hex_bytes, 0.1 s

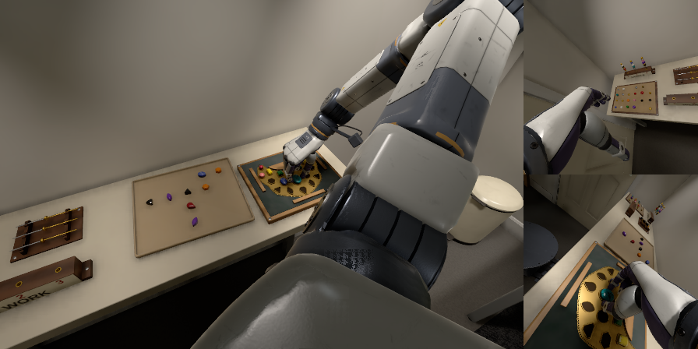R 102 529 502, 0 100 0, -92 0 -40, 11, tips 14 29 124, 15 66 125, 7 44 71, -10 41 63, -22 40 57. L -579 190 -38, 0 100 0, 86 0 -51, 96, tips 15 12 123, 21 -106 124, 4 -106 125, -13 -107 122, -28 -104 102. Head -59 46. Camera 568, 0 72 70, 100 0 0

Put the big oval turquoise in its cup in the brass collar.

8008007F3800800800DD28007F380080882F802800800800800800800800800800800800800800800800000800800800800800800800800800800800800800800800800800
